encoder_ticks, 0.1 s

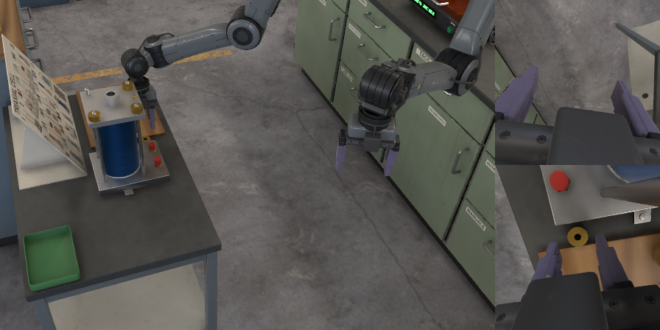R joints -3 15 97 56 -37 -74 -89, 58 -668 63, 16 8 -98, 46 -89 0, 45. L joints 23 -12 -38 88 12 -114 28, 461 -55 347, 0 0 -100, 0 -100 0, 94. Torso joints 607. Base. Camera 1428 -232 1191, -74 -6 -67, -11 99 4
2012,2220,3149,2681,1628,1211,1038,45,2312,1908,1620,3050,2185,749,2368,94,607,0,0,2048

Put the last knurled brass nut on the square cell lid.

2016,2216,3156,2699,1617,1197,1044,45,2316,1907,1619,3054,2186,740,2367,94,596,0,0,2048
